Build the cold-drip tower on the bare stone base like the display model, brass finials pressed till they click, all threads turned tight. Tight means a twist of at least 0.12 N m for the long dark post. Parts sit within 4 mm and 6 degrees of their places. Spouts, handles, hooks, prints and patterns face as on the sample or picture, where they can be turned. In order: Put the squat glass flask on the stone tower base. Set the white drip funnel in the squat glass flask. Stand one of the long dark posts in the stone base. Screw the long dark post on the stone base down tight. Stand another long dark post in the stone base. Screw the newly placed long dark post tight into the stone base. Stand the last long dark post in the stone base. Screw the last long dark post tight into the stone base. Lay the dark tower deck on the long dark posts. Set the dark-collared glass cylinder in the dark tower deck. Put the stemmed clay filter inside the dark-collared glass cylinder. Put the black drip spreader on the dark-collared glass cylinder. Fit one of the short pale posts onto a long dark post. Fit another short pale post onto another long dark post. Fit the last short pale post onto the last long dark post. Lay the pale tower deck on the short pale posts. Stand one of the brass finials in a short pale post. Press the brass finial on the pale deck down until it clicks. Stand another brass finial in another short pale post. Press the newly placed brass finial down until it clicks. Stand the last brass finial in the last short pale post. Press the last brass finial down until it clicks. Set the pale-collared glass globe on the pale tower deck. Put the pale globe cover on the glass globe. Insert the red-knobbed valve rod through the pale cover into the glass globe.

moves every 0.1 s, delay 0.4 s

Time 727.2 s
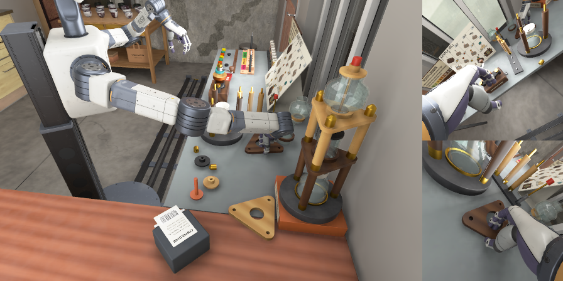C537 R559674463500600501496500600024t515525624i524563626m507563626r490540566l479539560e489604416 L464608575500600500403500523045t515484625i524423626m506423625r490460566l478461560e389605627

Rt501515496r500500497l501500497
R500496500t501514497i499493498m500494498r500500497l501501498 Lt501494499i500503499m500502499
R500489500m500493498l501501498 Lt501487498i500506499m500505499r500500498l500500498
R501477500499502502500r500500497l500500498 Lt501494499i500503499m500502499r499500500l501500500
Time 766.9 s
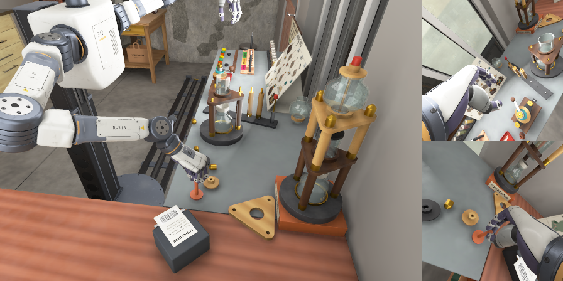C537 R490655403500600500599500486004t515537624i524555626m507557625r490540562l479539556e401575364 L523572573498600500420498559045t515483625i524423626m506423625r490460566l479461560e445557631

R506456521500497500500m500495498r500501498l500501498
R507454529500496500500i498494498r500501498
R509456534500496500500l500501499
R510458536500497500500t501511497r500501499l500501499
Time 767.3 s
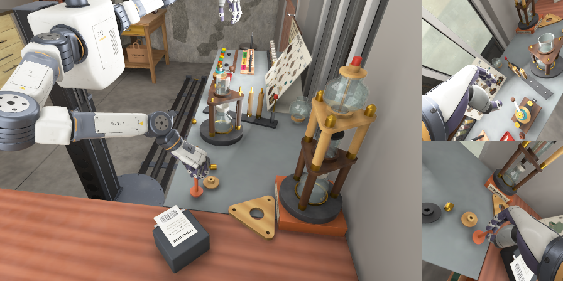C537 R491645405500600500599500488004t515537624i524555626m506557625r490540558l479539553e400572364 L523572573498600500420498559045t515483625i524423626m506423625r490460566l479461560e445557631

R511458538500497500500r500501499e528486508 Le500499500
R510460540500497500500r499502499l500501499e532484511
R510461541500497500500e533483513
R511463542500497500500
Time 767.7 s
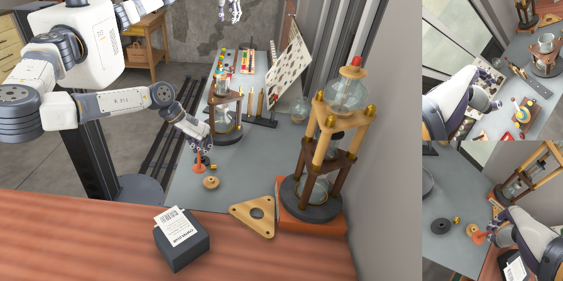C537 R495627419500600500600500492004t515537624i524555626m507556625r490541557l478541551e407568365 L523572573498600500420498559045t515483625i524423626m506423625r490460566l479461560e445557631

R512463543500497500500
R512464543501497500500
R511465544501497500500
R511466544500497500500
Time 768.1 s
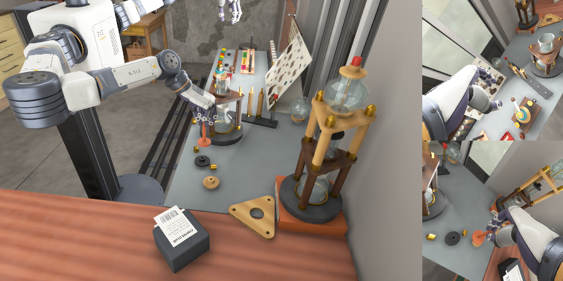C537 R498614433500600500600500496004t515537624i524555626m507557625r490543556l478542551e420562370 L523572573497600500420498559045t515483625i524423626m506423625r490460566l479461560e445557630

R512467545500497500500e534477530
R512467546500497500500
R512468546500497500500
R512470547500497500500
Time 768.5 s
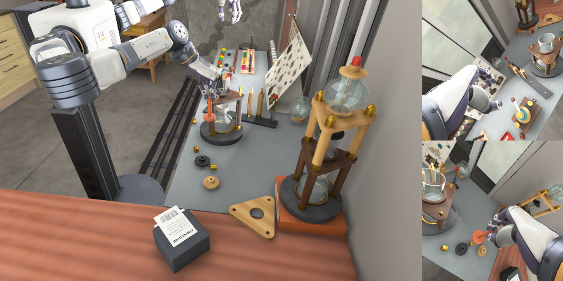C537 R504598453500600500600500501004t515537624i524556626m507557625r489543556l478542551e434555379 L523572573498600500420498559045t515483625i524423626m506423625r490460566l479461560e445557630

R513472548500497500500
R513474550500496500500e525481542
R512479548500496500500e521483541
R512485545501497499500e518488539
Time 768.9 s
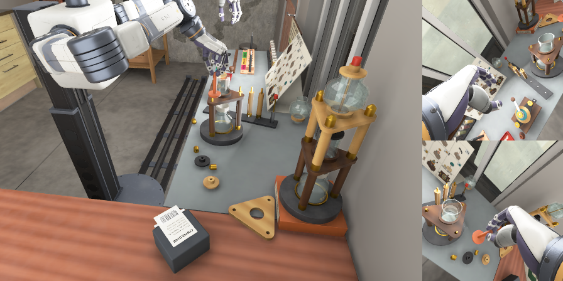C537 R508586469500600500600500504004t515537624i524556626m507557625r489543556l478542551e447546393 L523572573498600500420498559045t515483625i524423626m506423625r490460566l479461560e445557631

R509496537501498499500
R507507526500498499500
R504515514500498500500
R502516505t500510496
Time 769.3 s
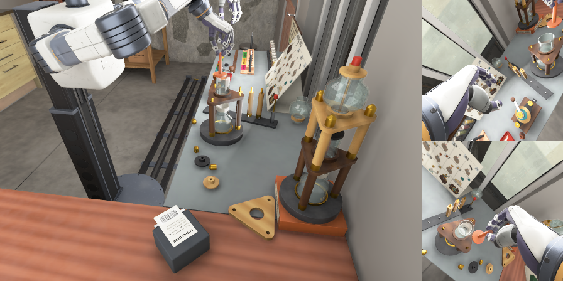C537 R513578489500600500600500509004t515537624i524556626m507557625r489543556l478542551e456540410 L523572573498600500420498559045t515483625i524423626m506423625r490460566l479461560e445556631

R500511501
hold
R500501500
hold
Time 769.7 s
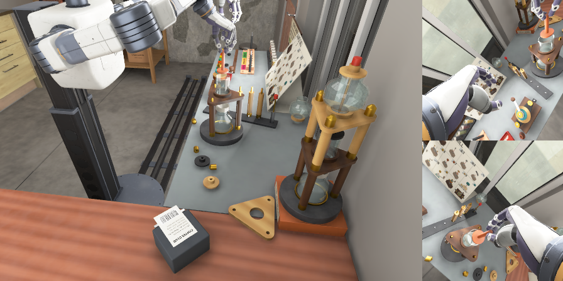C537 R515583496500600500599500512004t515537624i524555626m507557625r489543556l478542551e459542416 L524572573498600500420498559045t515483625i524423626m506423625r490460566l479461560e445557631

hold
hold
R500502500500500499500
R500504500500500498500
R500506500
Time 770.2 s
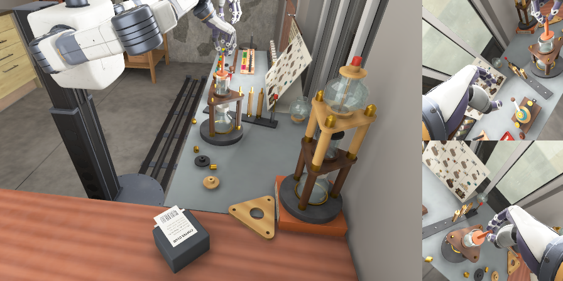C537 R515583496500600500599500512004t514537624i524555626m507557625r489543556l478542551e459543416 L523572573498600500420498559045t515483625i524423626m506423625r490460566l479461560e445557631

R501506500501500499500
R500507501
R500506500
R499505500500500499500
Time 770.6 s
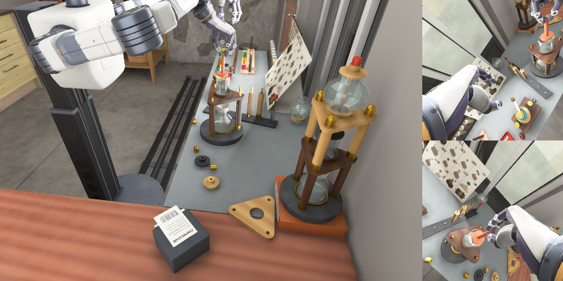C537 R515585496502600500599498512004t514537624i524555626m507557625r489543556l478542551e460543415 L523572573498600500420498559045t515483625i524423626m506423625r490460566l479461560e445557631

R498504499500500498500
hold
R499501499500500499500
hold
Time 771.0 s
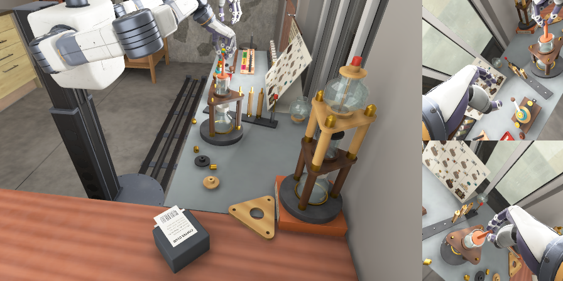C537 R515587496502600501599498512004t514537624i524555626m507557625r489543556l478542551e460545415 L524572573498600500420498559045t515483625i524423626m506423625r490460566l479461560e445557631

hold
hold
R500504500
R500510500
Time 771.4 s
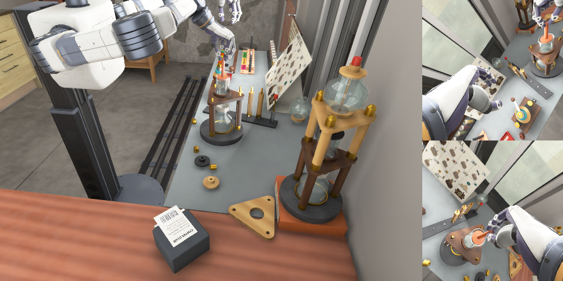C537 R515588496504600501599496512004t514537624i524555626m507557625r489543556l478542551e460545414 L523572573498600500420498559045t515483625i524423626m506423625r490460566l479461560e445557631

R500520500e502508499
R501527500e502510498
R501531501e503513499
R500530501e503515499
R499526501e502513498
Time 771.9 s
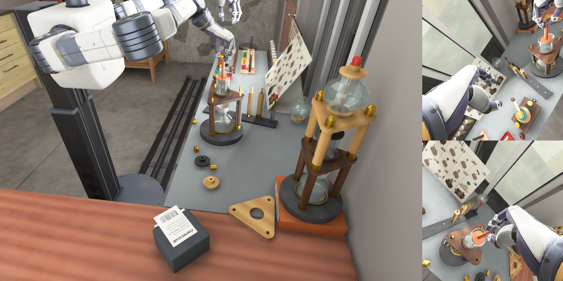C537 R515592496504600501599496512004t514537624i524555626m507557625r489543556l478542551e460547414 L523572573498600500420498559045t515483625i524423626m506423625r490460566l479461560e445556631

R500520500
R500513500
R500509500
R500505500
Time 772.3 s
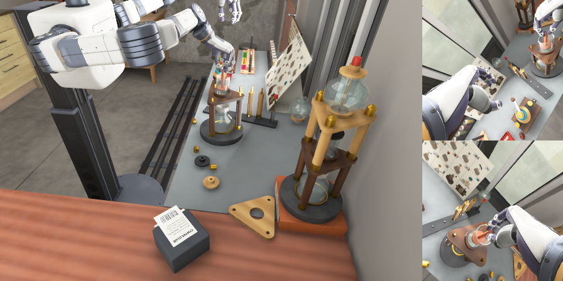C537 R515604497504600501599496512004t514537624i524555626m507557625r489543556l478542551e461552414 L524572573498600500420498559045t515483625i524423626m506423625r490460566l479461560e445556631

R500503500500500500500
R500503500
hold
hold
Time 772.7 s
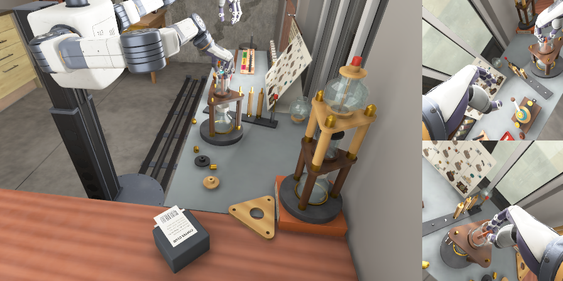C537 R515607497505600501599495512004t514537624i524555626m507556625r489543556l478542551e462554414 L523572573498600500420498559045t515483625i524423626m506423625r490460566l479461560e445556631

R501500500500500500500
hold
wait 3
Rt500507498i499496498m499496498
R500501500t500502500i500499500m500499500
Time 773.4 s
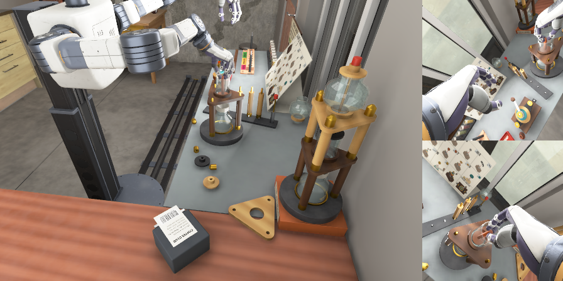C537 R515607497506600501599494512004t514537624i524555626m507556625r489543556l478542551e462554414 L523572573498600500420498559045t515483625i524423626m506423625r490460566l479461560e445556631

Rt500499500i500501500m500501500
Rt500497500i500504500m501504500
hold
Rm500503500
R500499500
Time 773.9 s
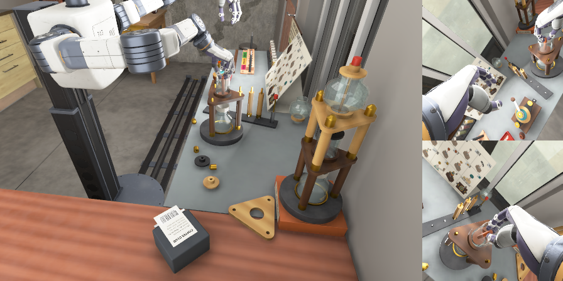C537 R515607497506600501599494512006t514535624i524556626m506557625r489543556l478542551e462554414 L523572573498600500420498559045t515483625i524423626m506423625r490460566l479461560e445556631

R500494500500500501500m500502501
R499487499m500502501
R499482499t501500500i500502500r500499502l500499501
R498483495t501493500i500508500m500507500r501497503l501497503
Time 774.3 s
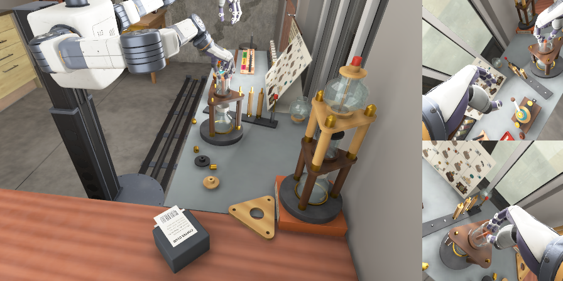C537 R515607497505600501599494512010t514534624i524559626m507559625r489543556l478542551e462554413 L523572573498600500420498559045t515483625i524423626m506423625r490460566l479461560e445556631

R494492484t501487500i500514500m500513500r500499505l501498505
R489503471500500501500t500488500m500512500r500499503
R485516460t500492500r500501505l500500502e481507463
R483525455r500499505l500501503e476511458
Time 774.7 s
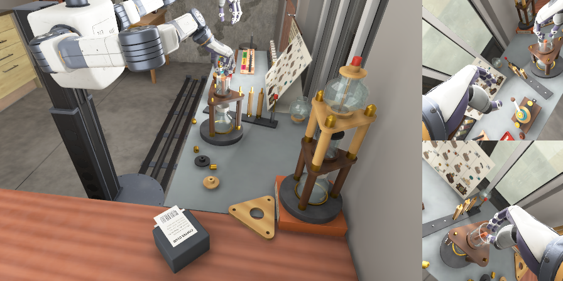C537 R515601496505600501599495512015t515532624i524562626m507562626r490542557l478540552e461552413 L523572573498600500420498559045t515483625i524423626m506423625r490460566l479461560e445556631

R482531453500500501500r500499505e473515458
R482534455r500500502e472518462
R483537457499500501500r500500501l500500501
R484540459499500501500
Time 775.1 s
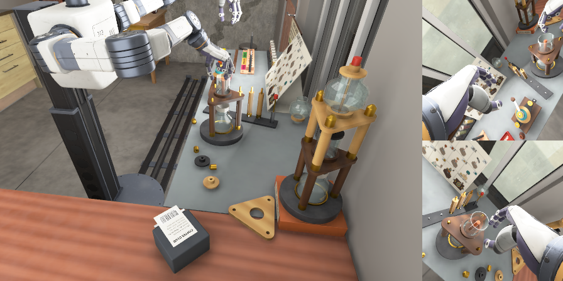C537 R509606482504600501599496512038t515520624i524574626m507574626r490541563l478539556e454554399 L524572573498600500420498559045t515483625i524423626m506423625r490460566l479461560e445556631

R485542461
R486544463500500501500l501499501
R487547467e474520480
R489549471500500501500
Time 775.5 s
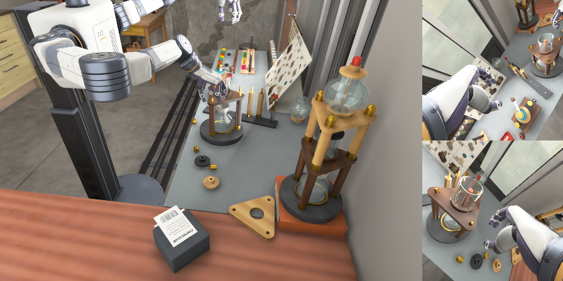C537 R501623462503600501599497512039t515520624i524574626m507574626r490540566l478540558e442562385 L523572573498600500420498559045t515483625i524423626m506423625r490460566l479461560e445557631

R491552476
R493553481499500501500
R495550487499500501500
R498540493500500501500e500517503
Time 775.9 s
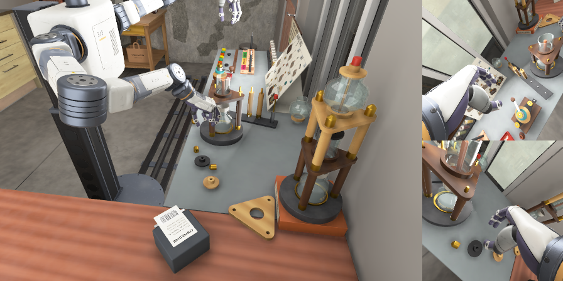C537 R497639450502600501599498512039t515520624i524574626m507574626r490540566l479539559e431571376 L523572573498600500420498559045t515483625i524423626m506423625r490460566l479461560e445557631

R499528497e503509504
R499518500e503505503
Re501506502
hold
